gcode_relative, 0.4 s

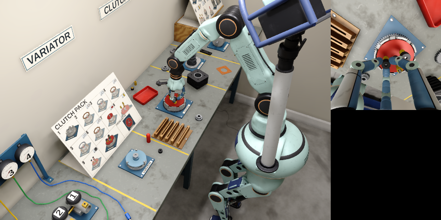R 438 -18 81, 0 -1 -100, 10 -99 1, 17, tips 0 -17 146, 15 8 147, -13 9 147. Base. Camera -38 999 1111, 33 -63 -71, -88 -47 0

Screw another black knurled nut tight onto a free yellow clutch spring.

G91 G1 X-4.9 Y22.7 Z47.2 A-1.0 B-4.3 C11.0 S42.1
M100 (thumb) 0.0 -13.6 0.2
M100 (index) 12.9 7.9 0.3
M100 (middle) -13.8 7.4 0.3
